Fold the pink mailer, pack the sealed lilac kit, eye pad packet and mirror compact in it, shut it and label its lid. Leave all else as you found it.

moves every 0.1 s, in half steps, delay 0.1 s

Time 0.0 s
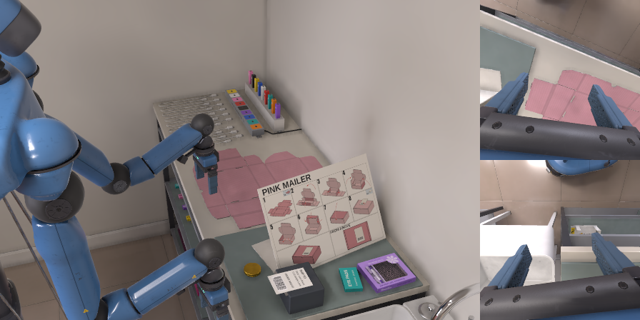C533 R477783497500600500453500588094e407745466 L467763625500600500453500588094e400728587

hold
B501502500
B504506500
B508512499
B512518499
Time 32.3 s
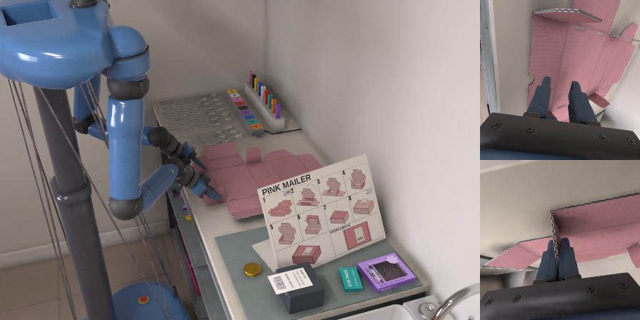C533 R475800656565573521469500595007e410741570 L456789686559579519575438524030e347741703

R502498500497500508500
R504498502494500517500
R506496503491500527500
R508496503488500534500
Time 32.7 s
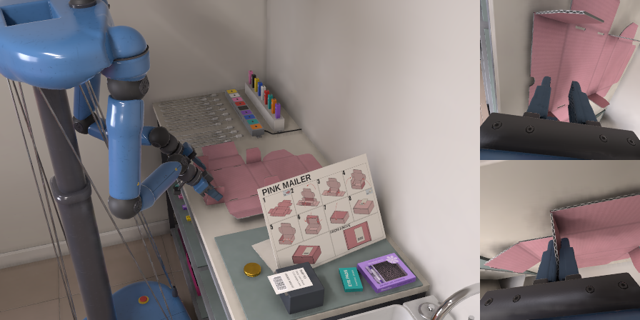C533 R475800657558579519469500595007e409741572 L456789686559578519575438524030e347741703

R510496503488500534500
R510498503488500536500
R510498503488502536500
R510498503486502536500
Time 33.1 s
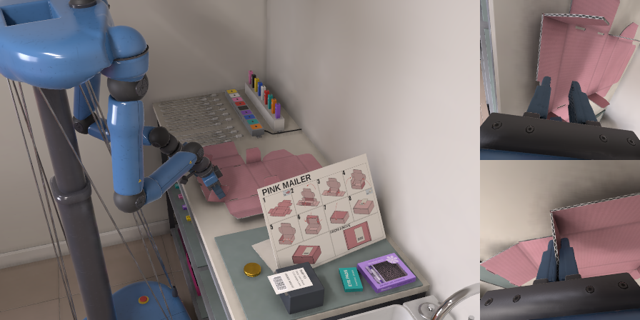C533 R477799657536593512469500595007e410744583 L456789686559579519575438524030e347741703

R510500503486500538500
R510500503488500538500
R511500505488500536500
R511500505488500534500
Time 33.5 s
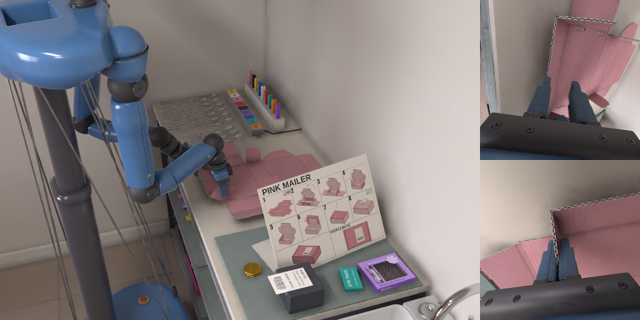C533 R480798658509600503469500595007e419745596 L456789686559578519575438524030e347741703

R508502503489502529500 L502502502
R506502501491500523500 L508508501
R504500500494500515500 L521520493
L534532484
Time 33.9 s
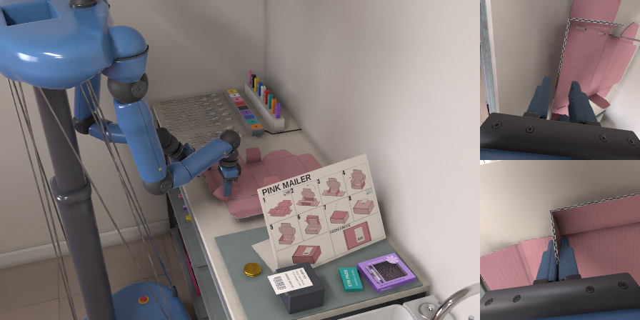C533 R481798659489599496469500595007e429744605 L458791686559579519575438524030e348741702

L538536479
R500502498500500500500 L532532480
L519518488
R500500500
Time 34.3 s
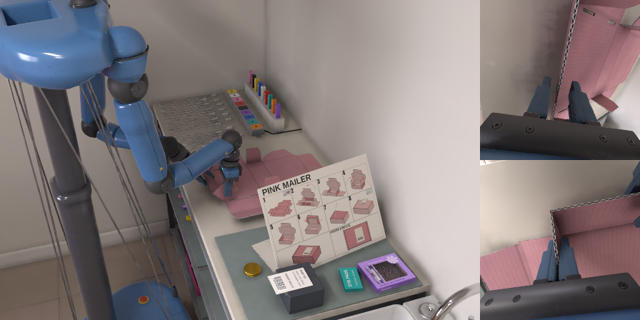C533 R482799658489599497469500595007e430744606 L465798682559579519575438524030e356743700

hold
hold
hold
hold
hold
